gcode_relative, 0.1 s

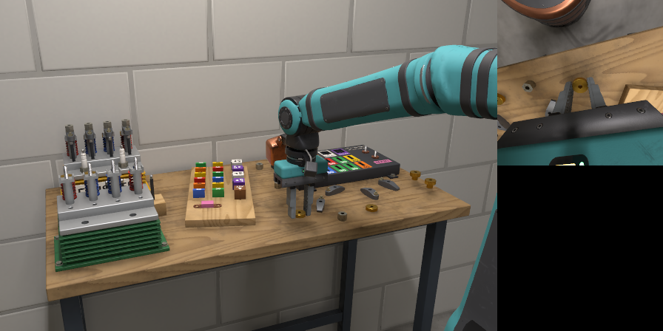R 502 10 37, 0 0 -100, 15 99 0, 28. Base. Camera -335 613 531, 82 -46 -35, -49 -87 0

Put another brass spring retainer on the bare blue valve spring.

G91 G1 X9.0 Y20.0 Z15.8 A0.0 B0.0 C0.0 S0.3
